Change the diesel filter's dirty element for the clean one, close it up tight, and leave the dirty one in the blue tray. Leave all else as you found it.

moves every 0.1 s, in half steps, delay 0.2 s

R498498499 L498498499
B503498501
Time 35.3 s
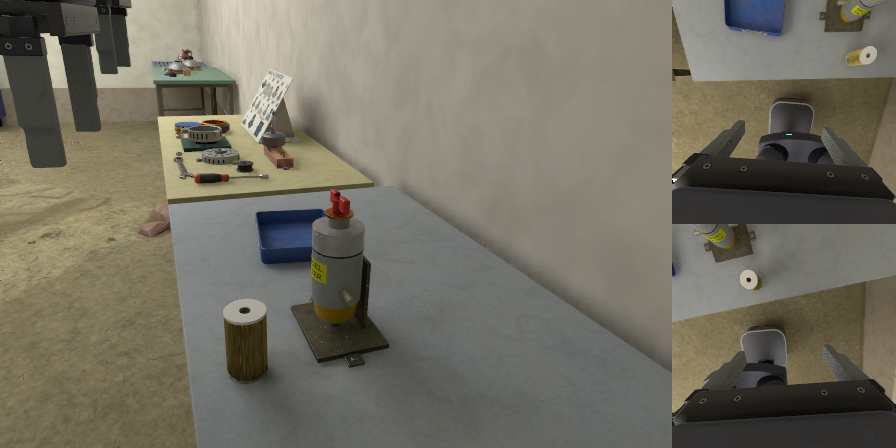C523 R448524344500600500525500403110e381493314 L420517430500600500525500403110e350491444

B510494502
L498500499 B519487504
B529480506
B539474508
L503500497 B546470510
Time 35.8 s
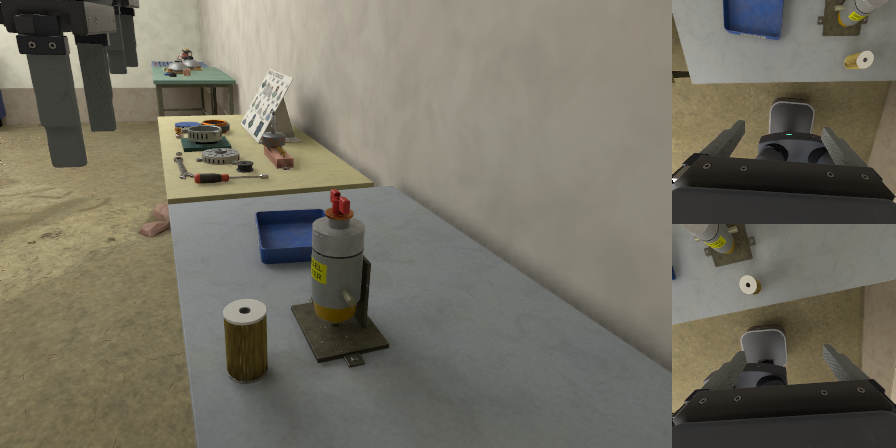C523 R455524343500600500526500403110e389493312 L427517429500600500526500403110e358491441

R500500500 B551466511
B554463512
B558461513
B559462513
B557463512
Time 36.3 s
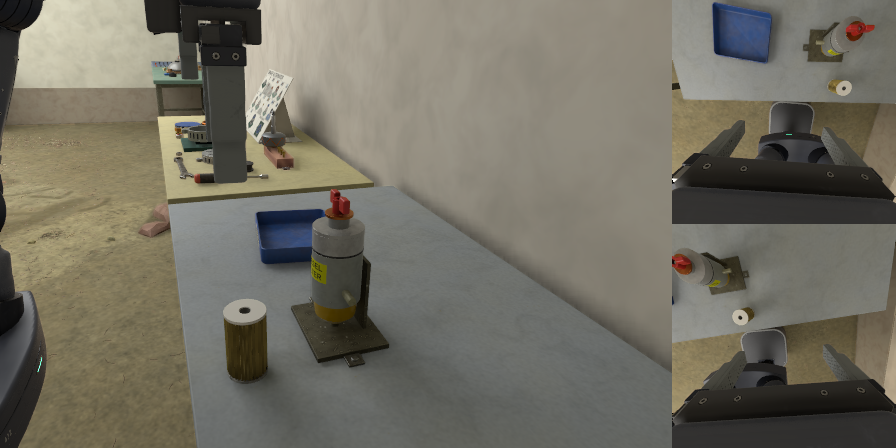C523 R487524338500600500530500405110e422493305 L455517423500600500530500404110e385491432

B553465511
B547468510
B540473509
B533478507
B523485505
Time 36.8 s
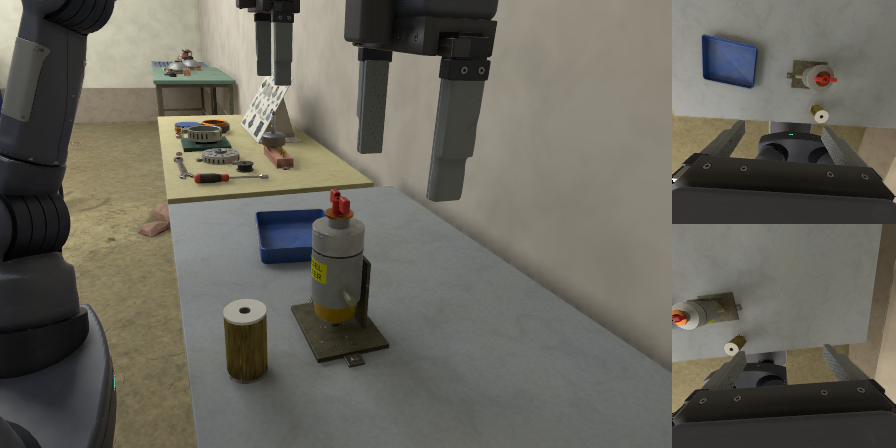C523 R518524334500600500534500406110e454493299 L483517418500600500533500406110e412491425

B513492503
hold
hold
hold
hold
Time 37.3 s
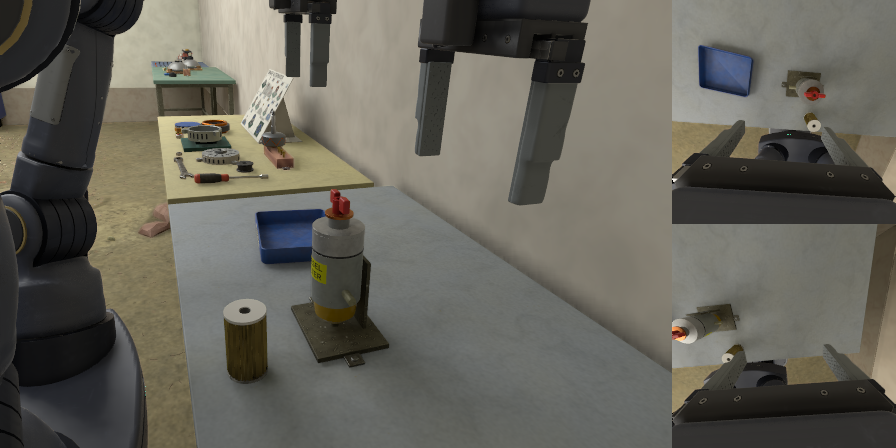C523 R526524334500600500535500406110e462493298 L490517417500600500534500406110e419491423

hold
hold
hold
R494506500500490500488 L502508492500500500468
R489516501501478498500 L510520484500498500500
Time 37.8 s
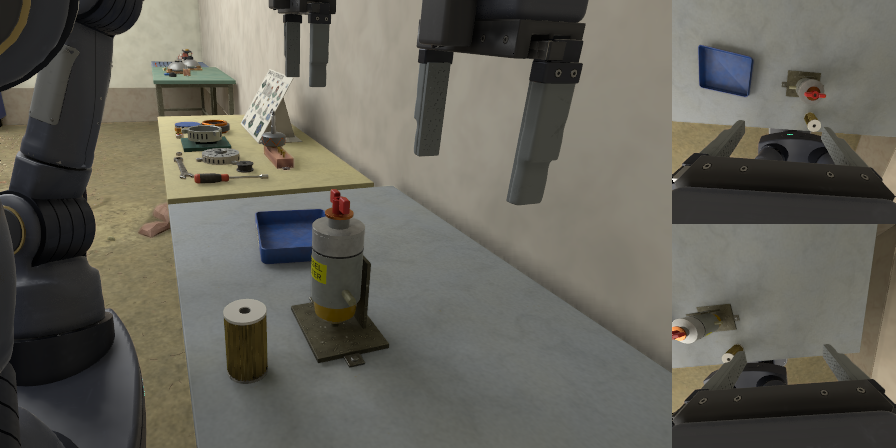C523 R526524334500600500534500406110e462493298 L490517417500600500534500406110e419491423

R485522500501470498500 L525540467500496500500
R484522500500466500500 L537558454500494500500
R486524498500464500500 L543574445500492500500
R485524500500464500500 L543584445501492498500
R484524500500464500500 L535594453501494498500
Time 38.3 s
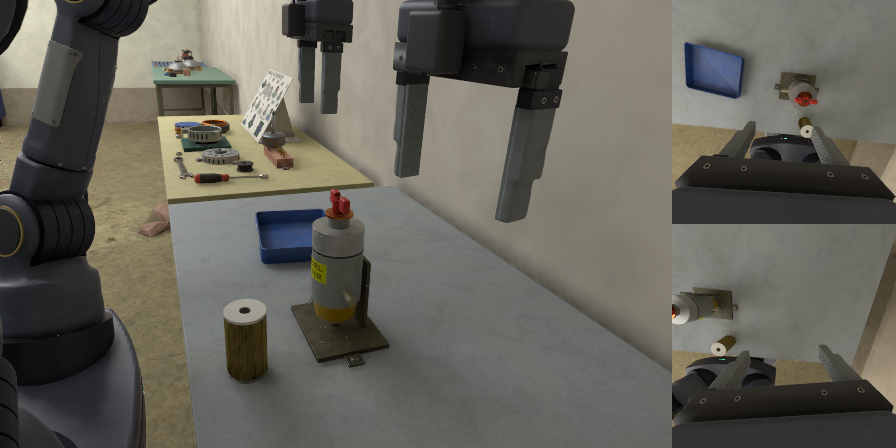C523 R523530334500600500557500418098e459493295 L497529408499600500538501407078e424492421

R483522502500466500500 L526600465498496499500
R484524500500464500500 L513596481498496499500
R484524500500466500500 L504580493
R484522500500468500500 L498558499
R487518503500472500500 L498536501
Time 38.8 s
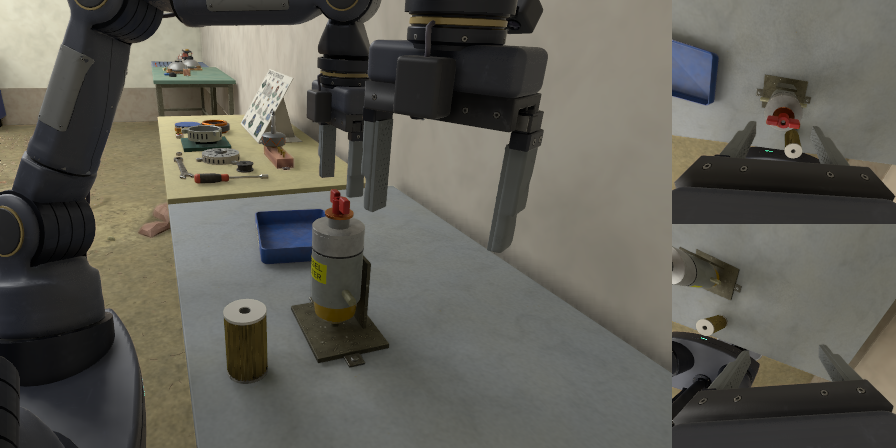C523 R519537334500600500582500442098e455492292 L504555400500600500542500409078e428494419

R491510502500484500500 L498518501
hold
L498500499
R498498499500500500500
hold
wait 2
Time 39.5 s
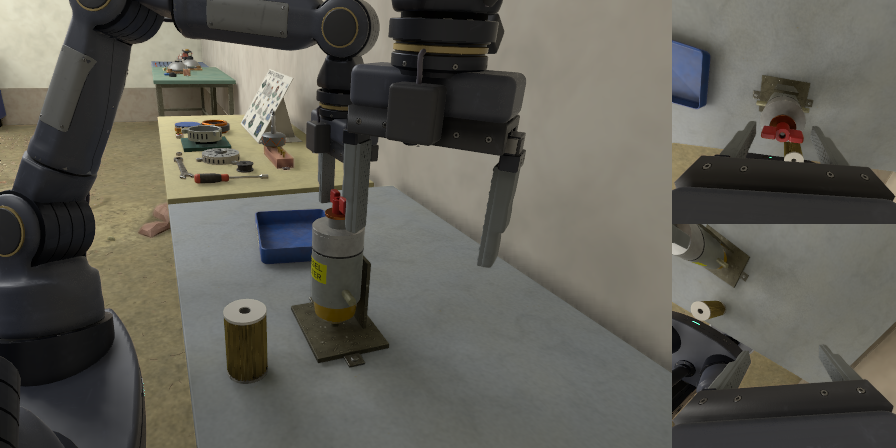C523 R518539334500600500587500451098e454492291 L504558400500600500542500409078e428494420

hold
R494498500 L496496501
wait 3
R498498499
L498498501500502500464
L498498501500508500500
L499498504500514500500
hold
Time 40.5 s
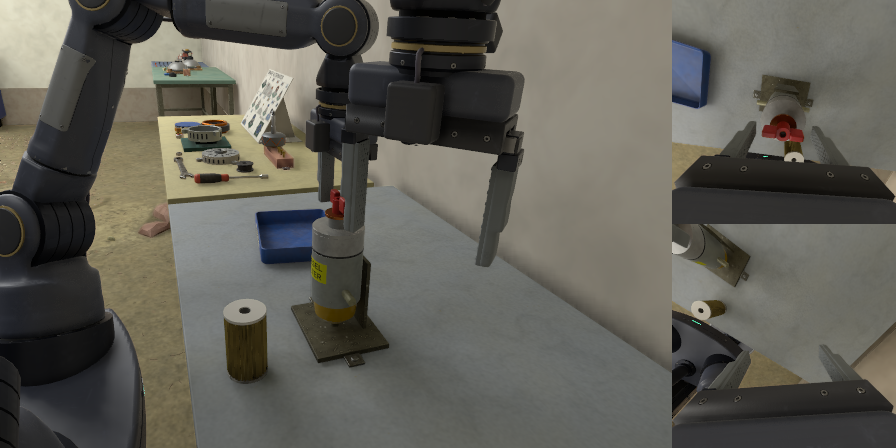C523 R518539334500600500587500451098e454492290 L504558401500600500540500408078e428494420

L498500501500504500500
hold
hold
hold
hold
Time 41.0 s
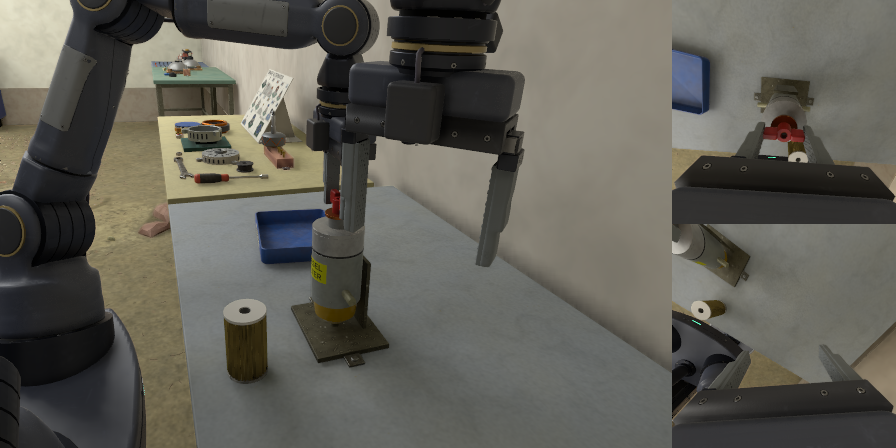C523 R518539334500600500587500451098e454492290 L504558401500600500535500406053e428494420

L498500499500474500500
L498500499500444500500
L498500501500416500500
L498500501500408500500
L498500501500436500500
R498498501
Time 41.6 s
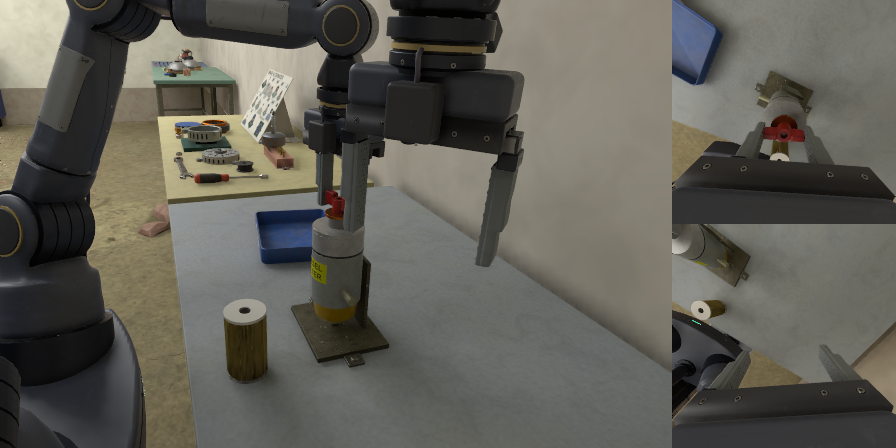C523 R518539334500600500587500451098e454492290 L504558401500600500577500436053e427493418

hold
L496500501500500500500
hold
L496500501500500500516
hold
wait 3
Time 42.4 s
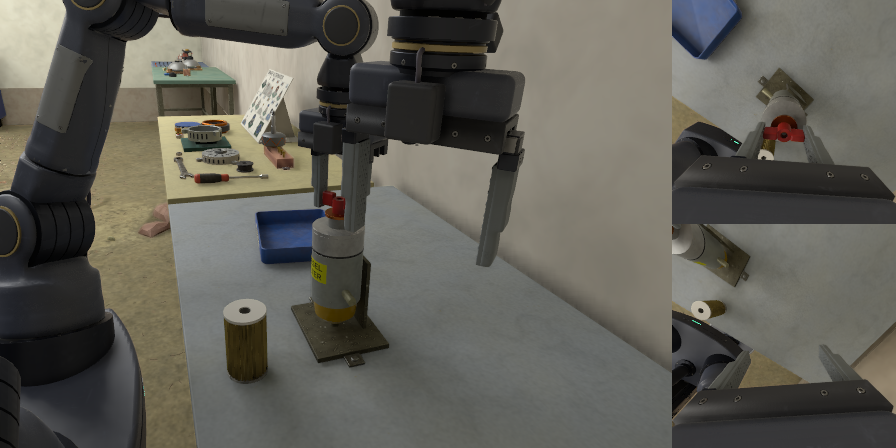C523 R518539334500600500587500451098e454492290 L504558401500600500583500445053e427493417

hold
hold
hold
L506494524
L508492548
L490494561
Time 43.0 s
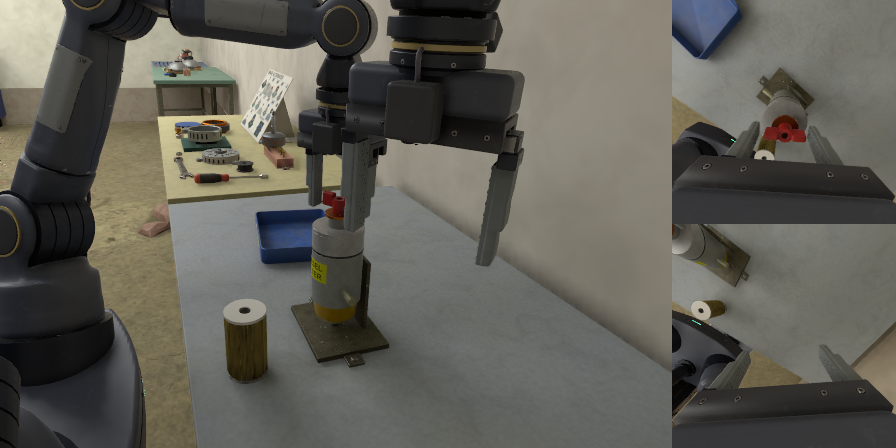C523 R518539334500600500587500451098e454492291 L504558402500600500583500445069e427493418

L466496557
L442496539
L429498517
L433498480
L445498450
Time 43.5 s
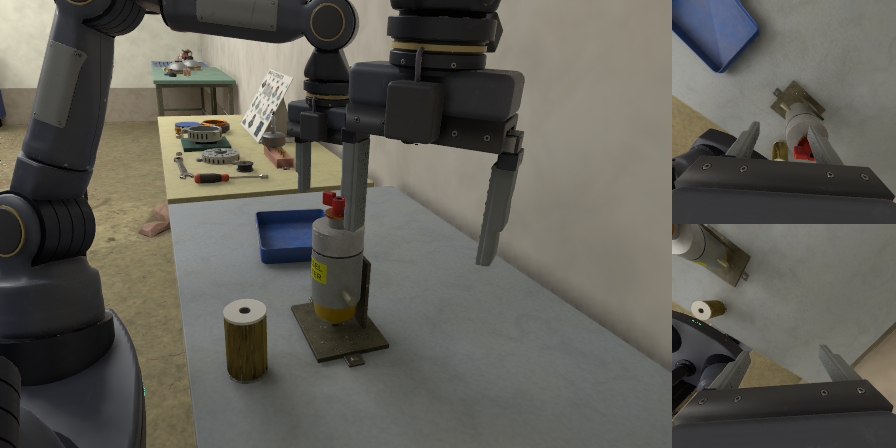C523 R518539334500600500587500451098e454492290 L495557414500600500583500445069e418491423

L477498432
L506498429
L540500449
L560500476
L564498517
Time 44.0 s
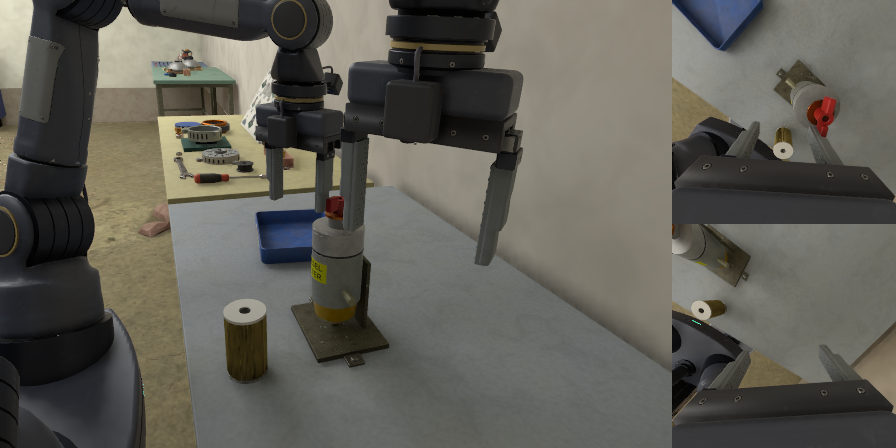C523 R518539334500600500587500451098e454492291 L492557400500600500583500445068e417490420

L554498547
L525498569
L490500570
L455498554
L435498526
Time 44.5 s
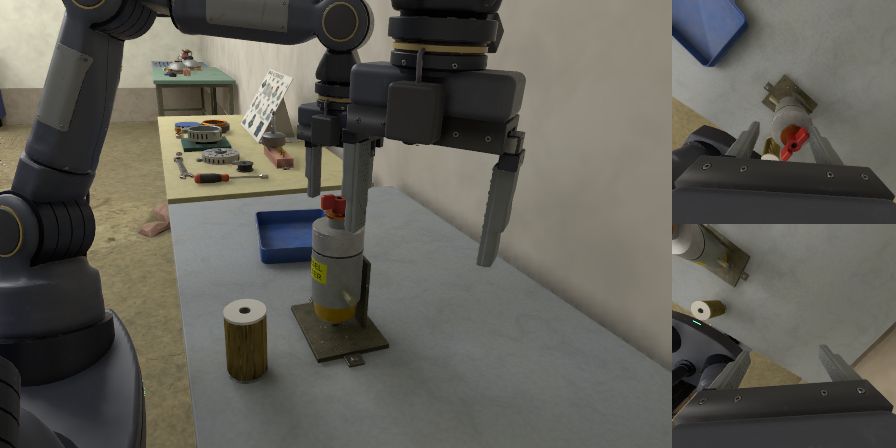C523 R518539334500600500587500451098e454492290 L502557410500600500583500444069e424493421

L431498486
L442498454
L472498433
L502498430
L538498448
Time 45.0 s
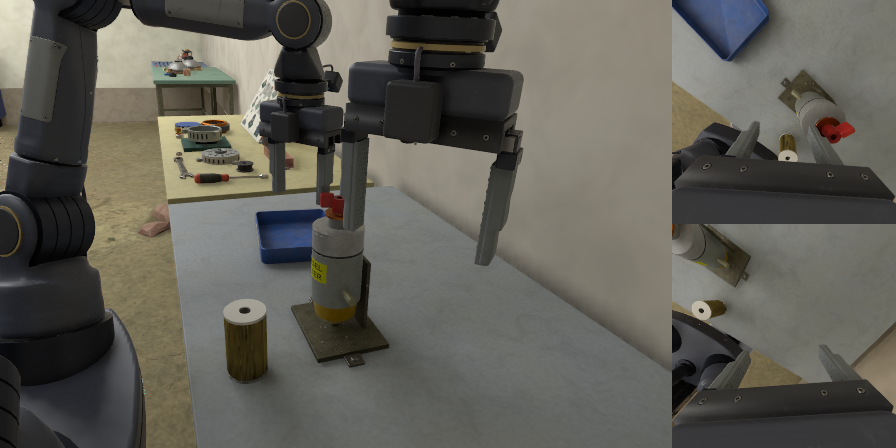C523 R518539334500600500587500451098e454492291 L489557406500600500583500445068e412490423

L559498474
L565498511
L555500543
L528500567
L495500573
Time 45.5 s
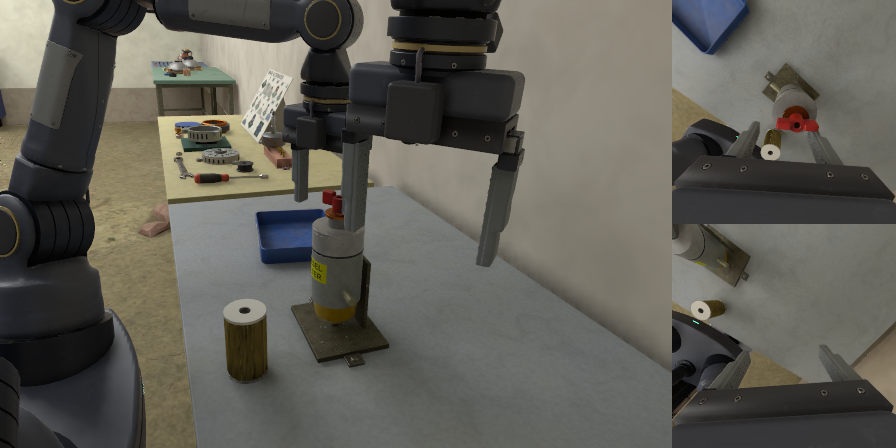C523 R518539334500600500587500451098e454492291 L501557403500600500583500445068e425492419

L459496553
L437496527
L430498490
L441498458
L468498434
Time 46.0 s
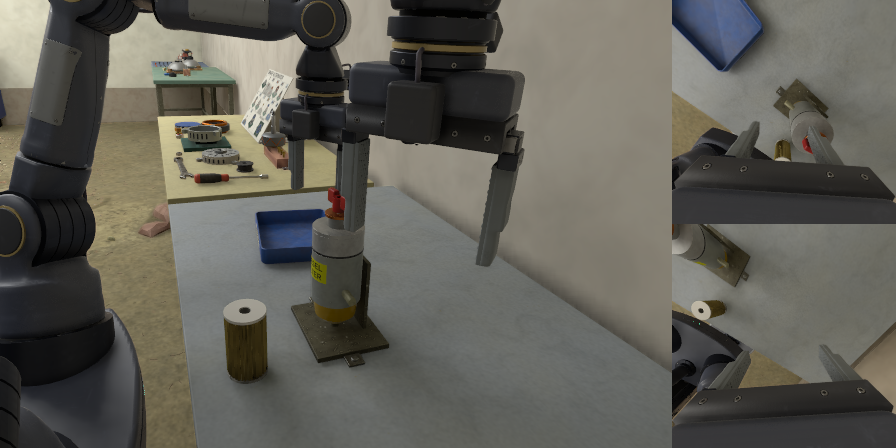C523 R518539334500600500587500451098e454492290 L493557413500600500583500445069e415491424

L498498429
L533500445
L558500470
L564500507
L558498540
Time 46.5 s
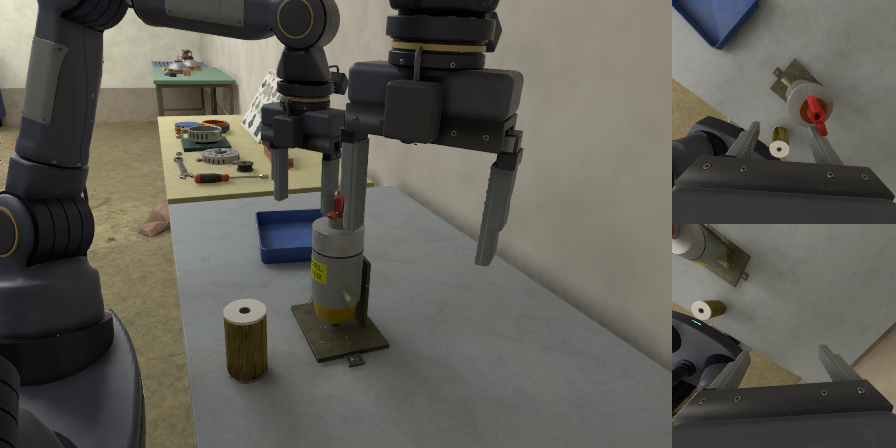C523 R518539334500600500587500451098e454492291 L495556399500600500583500445068e420491420

L530498566
L499498574
L462498558
L438498531
L429498494
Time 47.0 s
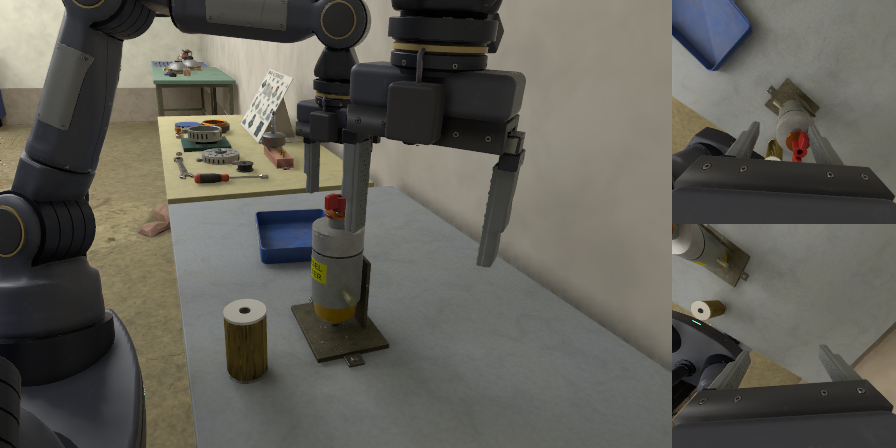C523 R518539334500600500587500451098e454492290 L500556413500600500583500445069e422492423

L438498461
L465498435
L494498428
L532500442
L555498465
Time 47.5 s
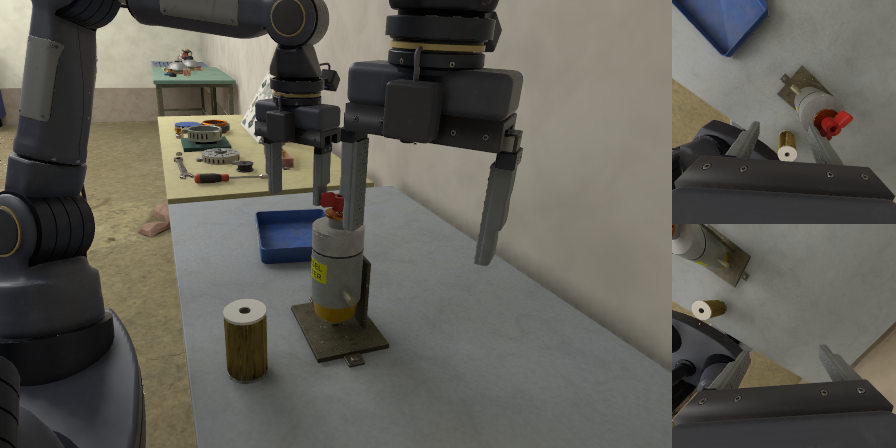C523 R518539334500600500587500451098e454492291 L489556404500600500583500445068e413490423

L565498503
L559498536
L533500562
L502500571
L465498561
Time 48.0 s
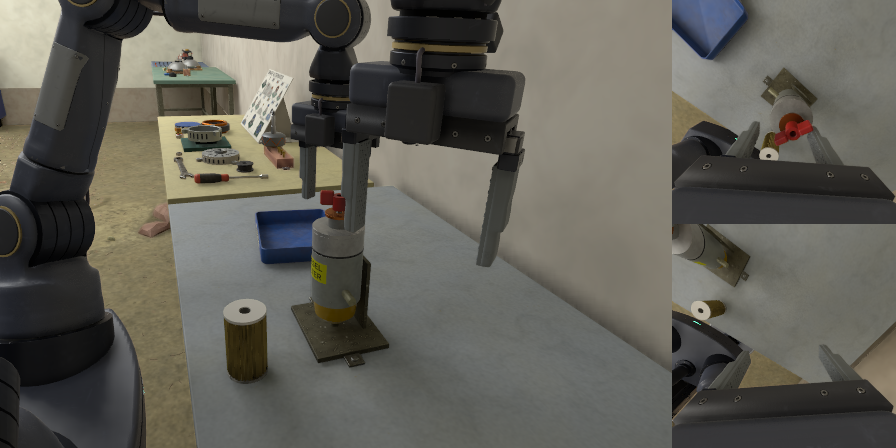C523 R518539334500600500587500451098e454492291 L503556406500600500583500444069e426493420

L441498536
L430498500
L435498464
L461498436
L492498430
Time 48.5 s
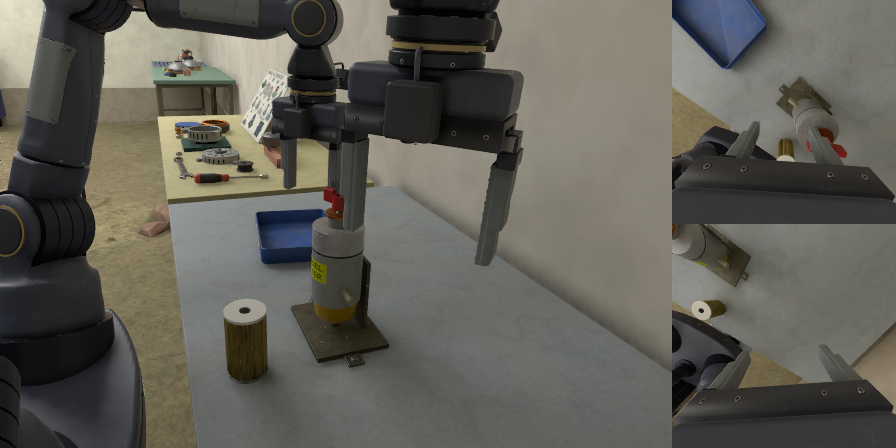C523 R518539334500600500587500451098e454492290 L490556411500600500583500445069e413490425

L528500441
L551498462
L560498483
L554500498
L538504512
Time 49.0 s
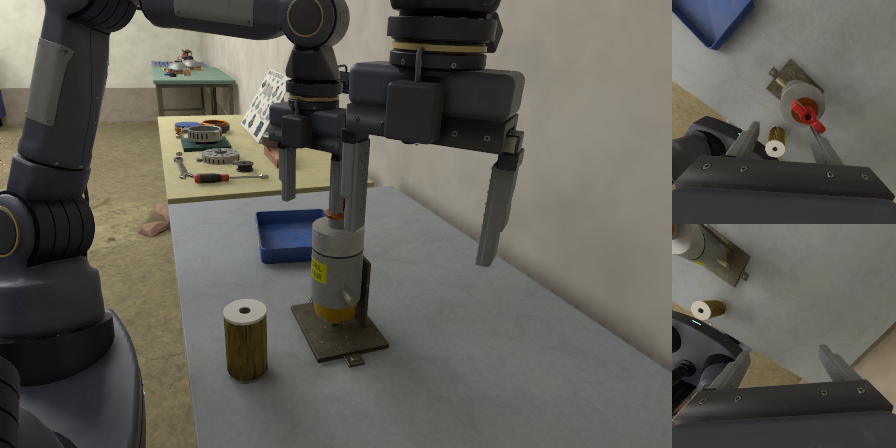C523 R518539334500600500587500451098e454492291 L498556398500600500583500445069e422491419

L524506519
L510502515
hold
hold
hold
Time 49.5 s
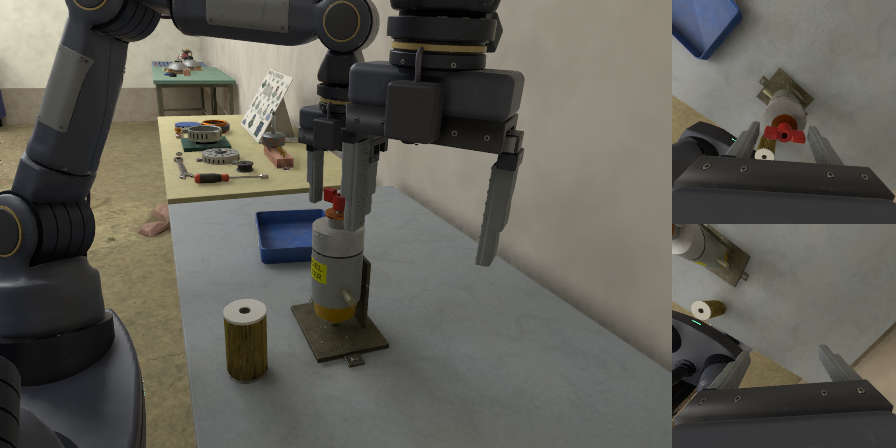C523 R518539334500600500587500451098e454492290 L504557401500600500583500445069e427493418

L498498499500508500473
L498498499500516500500
L498498499500514500500
hold
hold
hold
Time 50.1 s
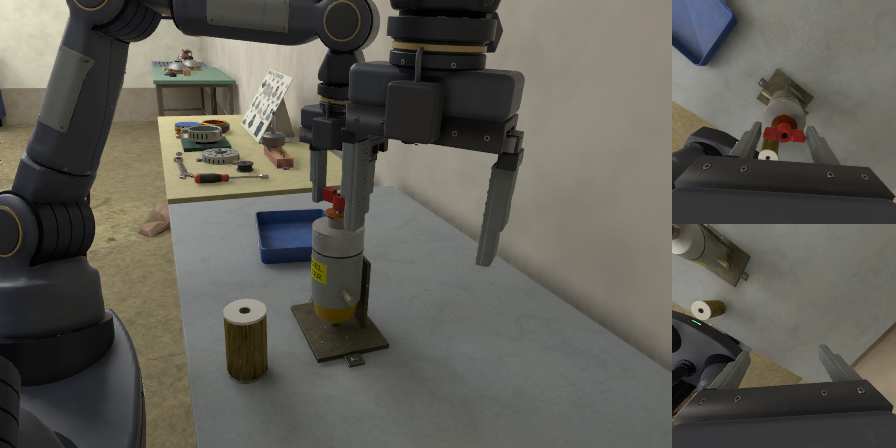C523 R518539334500600500587500451098e454492291 L504557401500600500579500438053e428494419

hold
hold
L498496499501484498500
L498496499501470498500
L496494501500462500500
L498494501500462500500
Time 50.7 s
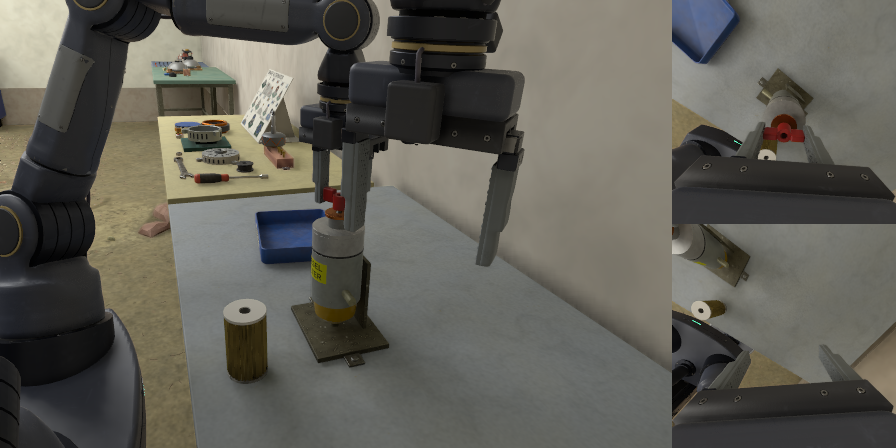C523 R518539334500600500587500451098e454492291 L504556401501600500584500446053e427493418

L498494501500476500500
hold
hold
R495500511 L498482499500500500500
R491500527 L496466501
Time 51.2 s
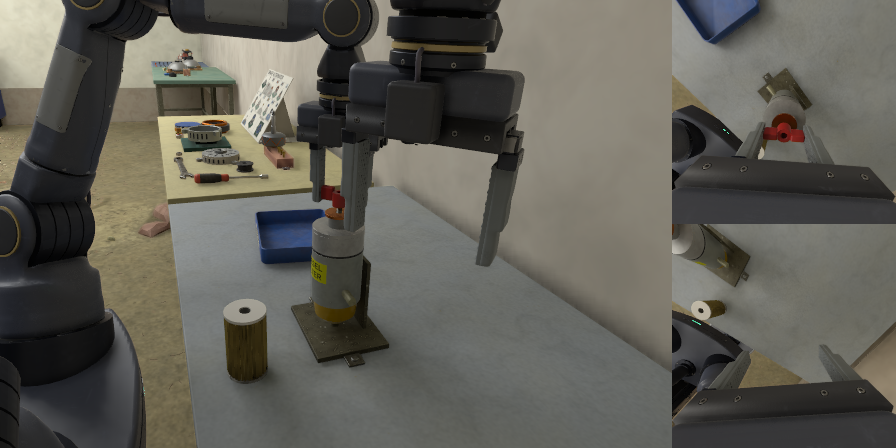C523 R518539334500600500587500451098e454492291 L504556401500600500592500462053e427493417

R486500552 L485456509500506500500
R483502572 L472462520500512500500
R478504591 L452482535500522500500
R477504604 L432504548500530500500
R475504609 L419520557500536500500
